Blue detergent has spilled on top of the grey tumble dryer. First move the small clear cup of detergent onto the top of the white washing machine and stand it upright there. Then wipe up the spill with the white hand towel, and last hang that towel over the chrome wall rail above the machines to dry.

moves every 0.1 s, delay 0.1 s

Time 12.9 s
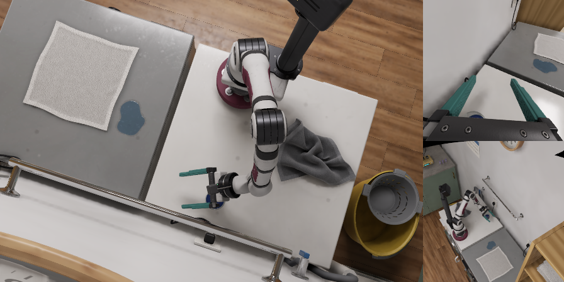C584 R472839253419558494493500600080

R455504528500508501500
R457504531500508501500
R459504534500509500500
R461504537500509500500
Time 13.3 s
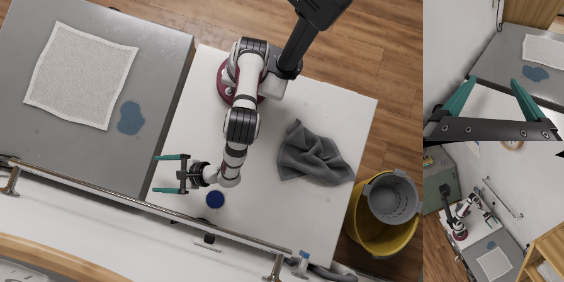C584 R453841265418558505506500600080

R463504539501509501500
R465504541501509501500
R467504543500509501500
R470504545500508501500
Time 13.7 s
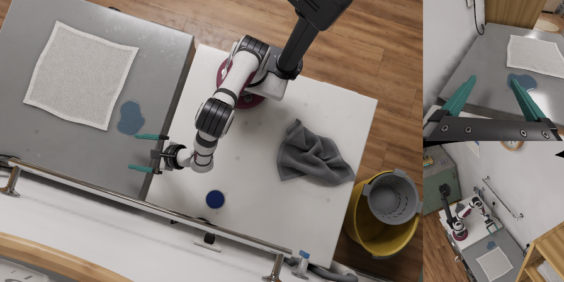C584 R436842283420558516519500598080

R473504547500508500500
R476504548500509500500
R479504549501509501500
R482504551501509501500
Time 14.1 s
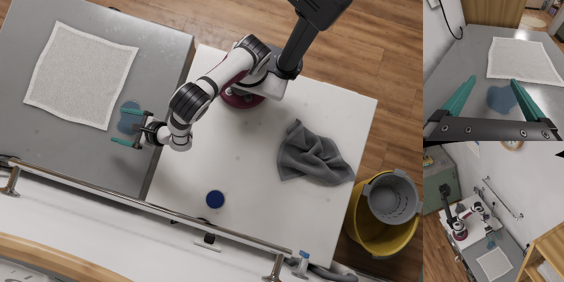C584 R425844303422558525531500595080

R485504552500509500500
R488504551500508500500
R491504547501507501500
R495503535501506501500
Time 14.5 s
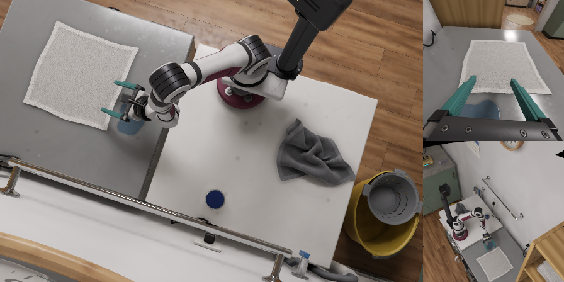C584 R418846325426558534542500591080

R498501522500504500500
R499501510500502500500
hold
hold
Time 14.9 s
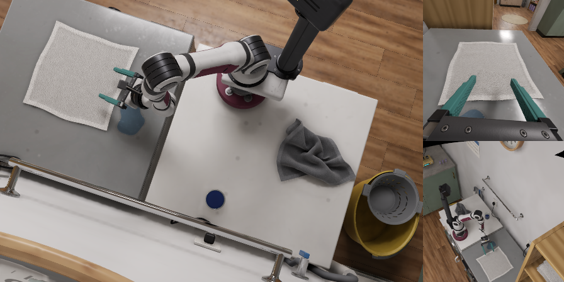C584 R417846333427558537546500589080

R500501501
R500505501
R501510501
R501518502
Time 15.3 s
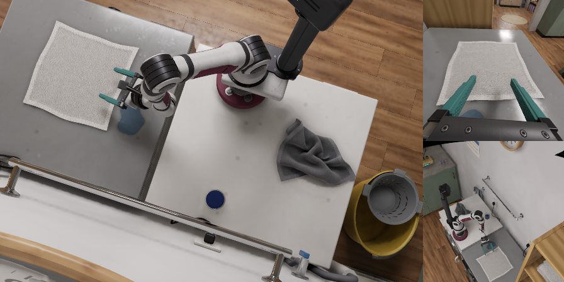C584 R417848333427557538546500589080

R500523502
R500522502
R501517501
R501510500
